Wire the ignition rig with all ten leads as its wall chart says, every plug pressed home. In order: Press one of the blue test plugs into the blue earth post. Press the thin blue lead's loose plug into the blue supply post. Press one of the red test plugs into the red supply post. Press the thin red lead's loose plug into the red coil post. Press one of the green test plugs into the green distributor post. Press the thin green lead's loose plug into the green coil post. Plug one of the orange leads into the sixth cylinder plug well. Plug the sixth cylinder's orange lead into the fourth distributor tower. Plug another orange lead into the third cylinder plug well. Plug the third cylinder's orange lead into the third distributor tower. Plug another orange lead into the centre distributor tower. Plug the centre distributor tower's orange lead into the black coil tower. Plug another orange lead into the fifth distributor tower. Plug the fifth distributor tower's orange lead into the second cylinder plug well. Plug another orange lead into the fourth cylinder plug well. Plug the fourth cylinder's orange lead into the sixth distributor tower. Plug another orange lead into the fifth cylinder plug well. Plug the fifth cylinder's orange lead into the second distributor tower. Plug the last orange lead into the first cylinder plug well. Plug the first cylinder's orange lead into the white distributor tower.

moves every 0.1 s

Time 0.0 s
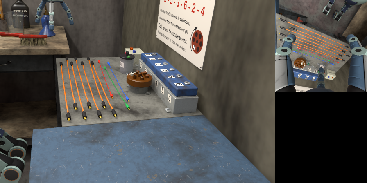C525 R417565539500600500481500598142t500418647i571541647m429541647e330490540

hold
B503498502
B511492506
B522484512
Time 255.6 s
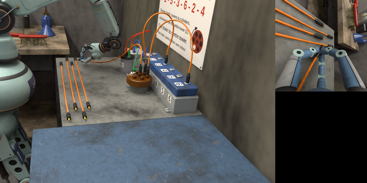C525 R432629615425557532508459591009t500486645i507503643m488509646e438521567

hold
hold
hold
R499494500499500498500
R499485500499500497500
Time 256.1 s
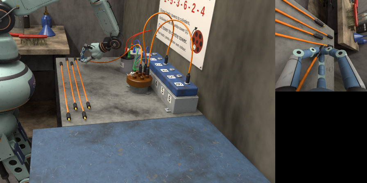C525 R432628615425558532508459591009t500486645i507503643m488509646e438519567

R500475500498500494500
R501468499496500492500
R503460500495500489500
R505456500494500487500t500509496i497499499m508488494
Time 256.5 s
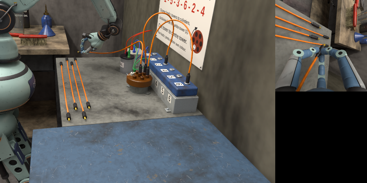C525 R433617615431566530504463593009t500486646i507503643m488509646e429504564

R507457500493501486500t500508496i498499499
R509461500493501485500t500509496
R512467500493501484500t500508496
R515473500492501484500
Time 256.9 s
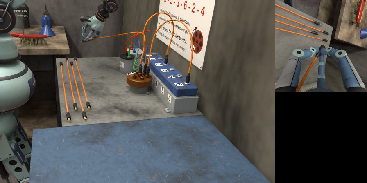C525 R437599615449583523498472596009t500486646i506503643m487509646e416489559

R516478500492500484500
R519482500493500484500
R521485500493501484500
R523489500493501483500
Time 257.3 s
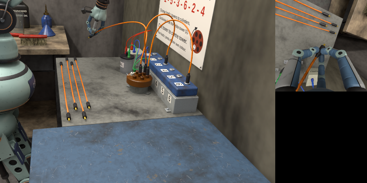C525 R447590615473596512493486599009t500485646i506503643m487509646e408483557

R525493501492501483500t500509496m508488494
R527496501492501483500t500511495i497498498m510487493
R527499500493501483500t500512494i495497497m511486492
R527500500493501483500m512485491
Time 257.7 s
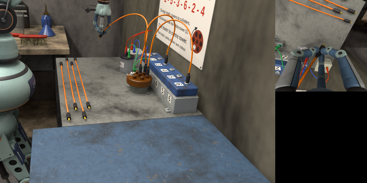C525 R457588614495600502492498600009t500486646i506503643m487509646e406483559

R528501500493501483500
R529502500493501484500
R529503499492501483500
R529505498492501483500
